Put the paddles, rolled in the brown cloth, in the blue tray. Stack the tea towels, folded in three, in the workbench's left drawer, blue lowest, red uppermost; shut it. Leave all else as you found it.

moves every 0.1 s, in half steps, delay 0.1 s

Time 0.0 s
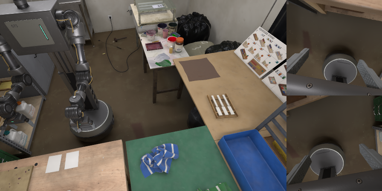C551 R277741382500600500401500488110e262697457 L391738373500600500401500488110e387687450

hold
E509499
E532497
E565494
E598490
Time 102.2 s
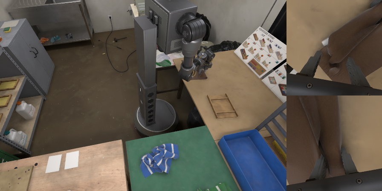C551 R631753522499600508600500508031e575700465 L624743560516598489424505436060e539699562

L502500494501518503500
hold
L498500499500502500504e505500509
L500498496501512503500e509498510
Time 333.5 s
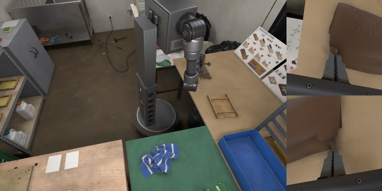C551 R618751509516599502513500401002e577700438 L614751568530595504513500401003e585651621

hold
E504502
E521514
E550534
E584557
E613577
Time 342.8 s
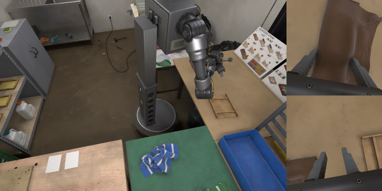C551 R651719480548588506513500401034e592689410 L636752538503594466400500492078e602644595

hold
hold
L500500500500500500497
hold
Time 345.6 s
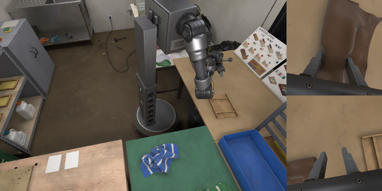C551 R651719480548588506513500401034e592689410 L636752539503594466400500492051e602644595

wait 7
L498502499500500500497
L498502499500500500496
L500502500500500500508
hold
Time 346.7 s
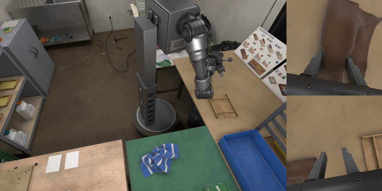C551 R651719480548588506513500401034e592689410 L636752539503594466400500492051e602644596

hold
hold
hold
hold
hold
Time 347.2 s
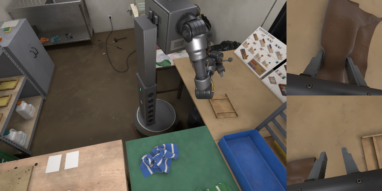C551 R651719480548588506513500401034e592689410 L636752539503594466400500492051e602644595

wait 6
L497496501
L497492501
L500490500
L501486498
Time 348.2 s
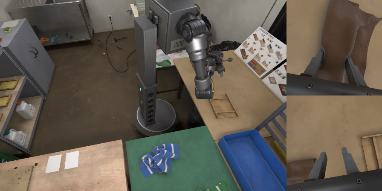C551 R651719480548588506513500401034e592689410 L636751539503594466400500492050e602643596

L500478500
L500472500500500500497
L500470500500500500496
L499470502
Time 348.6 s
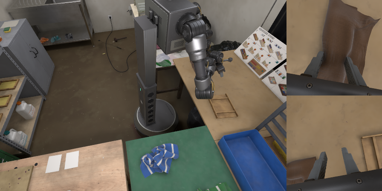C551 R651719480548588506513500401034e592689410 L636746539503594466400501491047e603639599

L499472502499500502497e508474507
L500480500
L500490500
hold
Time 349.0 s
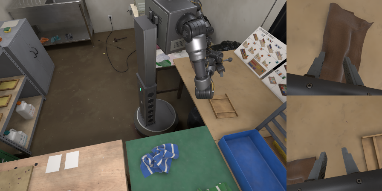C551 R651719480548588506513500401034e592689410 L636741539503594466400500491042e604635600

hold
hold
L499504502506500500518
L500508504511500500537
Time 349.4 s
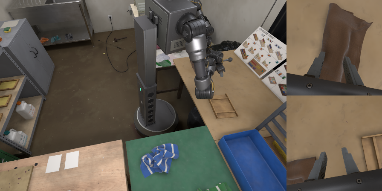C551 R651719480548588506513500401034e592689410 L636741539503594466400500491042e604635600

L500510504513500501500
L500510504514498501540
L500510504514498501540
L500512506513500501526
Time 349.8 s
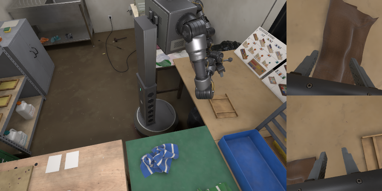C551 R651719480548588506513500401034e592689410 L636744540502597477400500491086e606635594

L499518504
L499522502
L499524502
L499526504
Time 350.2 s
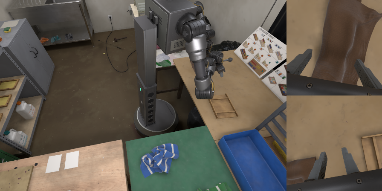C551 R651719480548588506513500401034e592689410 L636747541502598480400500491097e606637591

L499526502e491528495
L499524502e491528495
L499514502e494516498
Le498506499
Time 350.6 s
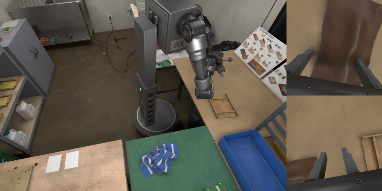C551 R651719480548588506513500401034e592689410 L636753541502598480400500491097e604643590

hold
L499498502500500500494
hold
L502500501
L500500500500500500493
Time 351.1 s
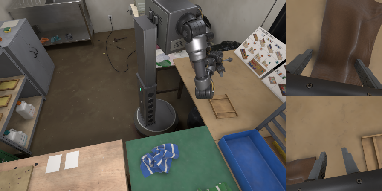C551 R651719480548588506513500401034e592689410 L635753541502598480400500491091e604643590

hold
L500500500
L500500500500500500494
L500500500
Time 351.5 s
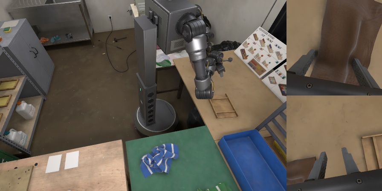C551 R651719480548588506513500401034e592689410 L636753541502598480400500491079e604643590

L500500500500500500494
hold
hold
hold
L500500500500500500494
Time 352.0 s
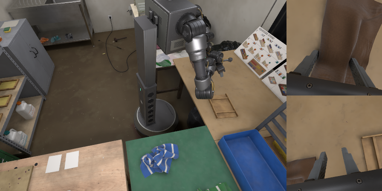C551 R651719480548588506513500401034e592689410 L636753541502598480400500491073e604643590

hold
L500500500500500500496
hold
hold
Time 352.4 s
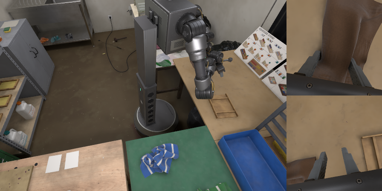C551 R651719480548588506513500401034e592689410 L636753541502598480400500491063e604643590

hold
L500500500500500500494
hold
L500500500500500500497
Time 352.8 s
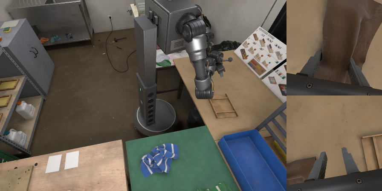C551 R651719480548588506513500401034e592689410 L636753541502598480400500491057e604643590

hold
L500500500500500500496
hold
L500500500500500500496
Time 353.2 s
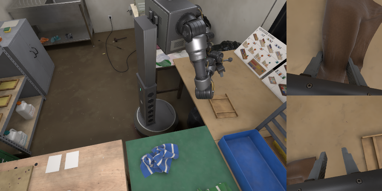C551 R651719480548588506513500401034e592689410 L636753541502598480400500491050e604643590

hold
L500500500500500500496
hold
hold
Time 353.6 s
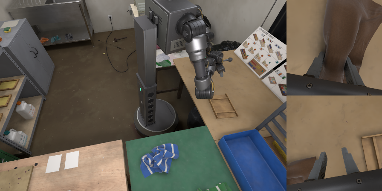C551 R651719480548588506513500401034e592689410 L636753541502598480400500491043e604643590

hold
L500500500500500500497
hold
L499500502501500498496
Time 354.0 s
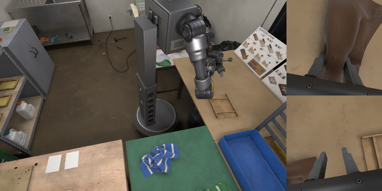C551 R651719480548588506513500401034e592689410 L636753541501598480400500491040e604643590

hold
L500500500
hold
L500500500499500502496
hold
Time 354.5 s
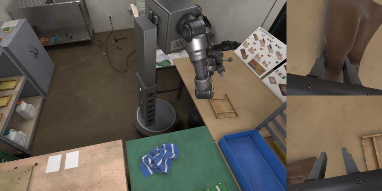C551 R651719480548588506513500401034e592689410 L636753541502598480400501491037e604643590

hold
L498500499
L498500499500500500494
hold
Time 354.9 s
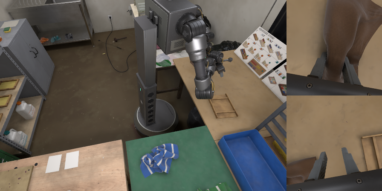C551 R651719480548588506513500401034e592689410 L636753541502598480400500491033e604643590

hold
hold
hold
hold
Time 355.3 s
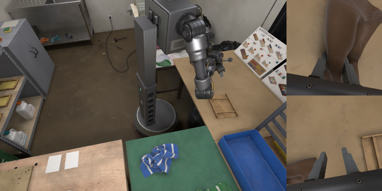C551 R651719480548588506513500401034e592689410 L636753541502598480400500491032e604643590

hold
hold
hold
hold
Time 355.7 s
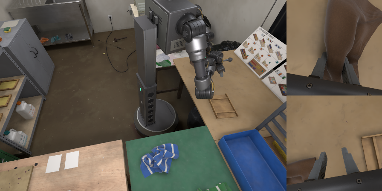C551 R651719480548588506513500401034e592689410 L636753541502598480400500491032e604643590

hold
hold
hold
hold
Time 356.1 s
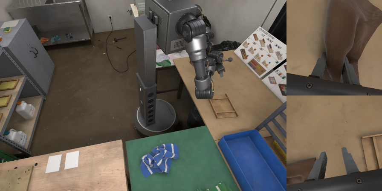C551 R651719480548588506513500401034e592689410 L636753541502598480400500491032e604643590

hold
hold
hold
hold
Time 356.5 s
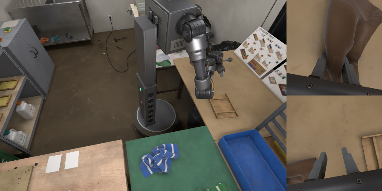C551 R651719480548588506513500401034e592689410 L636753541502598480400500491032e604643590

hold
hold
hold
L499502502500500500504
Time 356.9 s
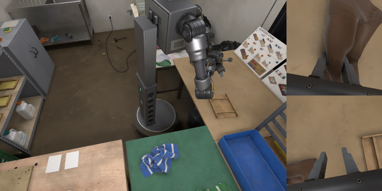C551 R651719480548588506513500401034e592689410 L636753541502598480400500491032e604643590

hold
hold
L500502500
L500500500
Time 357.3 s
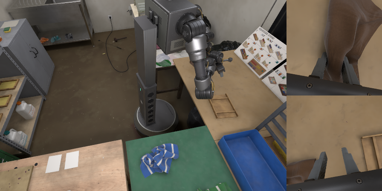C551 R651719480548588506513500401034e592689410 L636753541502598480400500491031e604643590

L500498500
L500494500
L500490500
L500488500
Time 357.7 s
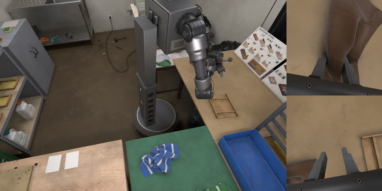C551 R651719480548588506513500401034e592689410 L636752541502598480400500491031e604642591

L500486500
L500484500
L500482500
L500482500
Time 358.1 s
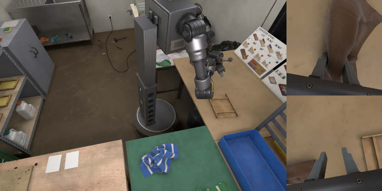C551 R651719480548588506513500401034e592689410 L636749541502598480400500491031e604640592

L500482500
L498486499
L498492499
hold
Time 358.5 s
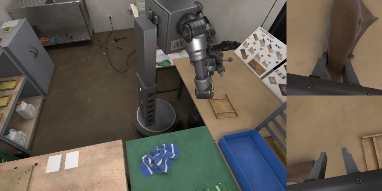C551 R651719480548588506513500401034e592689410 L635746541502598480400500491031e605638593

hold
hold
hold
hold
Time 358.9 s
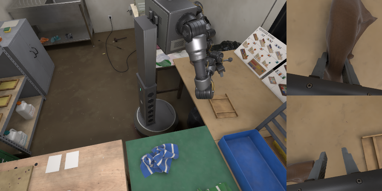C551 R651719480548588506513500401034e592689410 L635745541502598480400500491031e605638593

hold
hold
hold
hold
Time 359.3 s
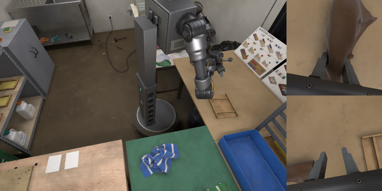C551 R651719480548588506513500401034e592689410 L635746541502598480400500491031e605638593

hold
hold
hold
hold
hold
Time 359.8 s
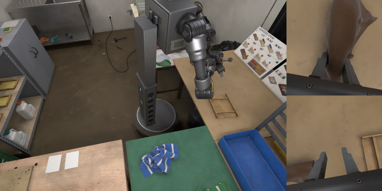C551 R651719480548588506513500401034e592689410 L635746541502598480400500491031e605638593

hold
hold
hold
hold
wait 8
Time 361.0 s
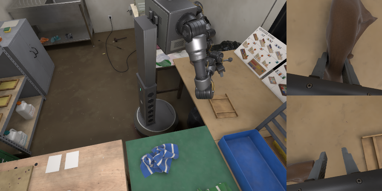C551 R651719480548588506513500401034e592689410 L635746541502598480400500491031e605638593

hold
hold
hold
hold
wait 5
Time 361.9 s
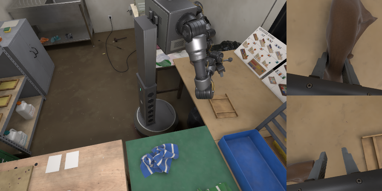C551 R651719480548588506513500401034e592689410 L635746541502598480400500491031e605638593

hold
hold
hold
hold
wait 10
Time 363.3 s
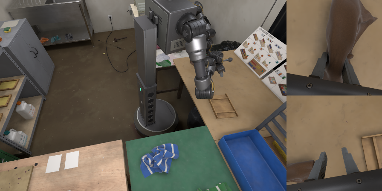C551 R651719480548588506513500401034e592689410 L635746541502598480400500491031e605638593

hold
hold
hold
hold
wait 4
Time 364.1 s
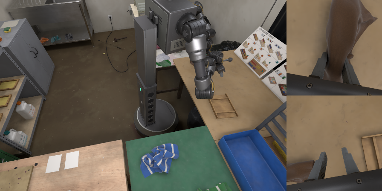C551 R651719480548588506513500401034e592689410 L635746541502598480400500491031e605638593

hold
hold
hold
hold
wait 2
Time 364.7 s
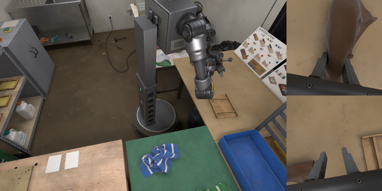C551 R651719480548588506513500401034e592689410 L635746541502598480400500491031e605638593

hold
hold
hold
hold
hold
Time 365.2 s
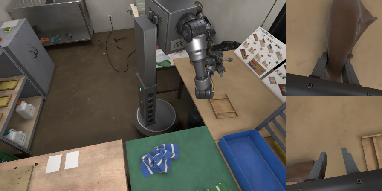C551 R651719480548588506513500401034e592689410 L635746541502598480400500491031e605638593

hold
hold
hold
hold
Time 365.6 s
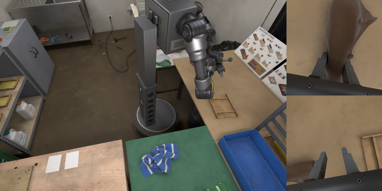C551 R651719480548588506513500401034e592689410 L635746541502598480400500491031e605638593

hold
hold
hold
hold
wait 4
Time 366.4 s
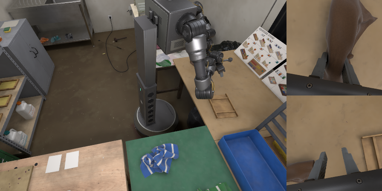C551 R651719480548588506513500401034e592689410 L635746541502598480400500491031e605638593

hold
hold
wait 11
L500484500
L499468502
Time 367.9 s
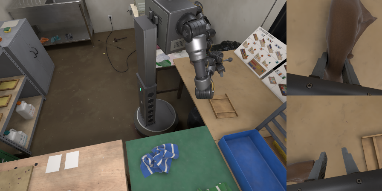C551 R651719480548588506513500401034e592689410 L635744541502598480400500491031e605637594

L501462503
L499464502500500500500
L500462500
L498462499
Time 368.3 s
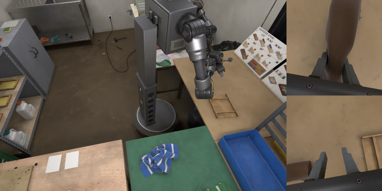C551 R651719480548588506513500401034e592689410 L636736542502598480400500491031e606632597

L499464502
L499466502
L500478500
hold
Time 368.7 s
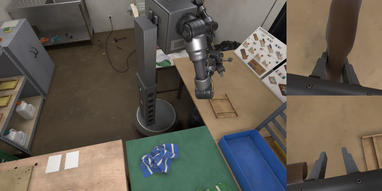C551 R651719480548588506513500401034e592689410 L636730542502598480400500491031e606627599

hold
hold
hold
hold
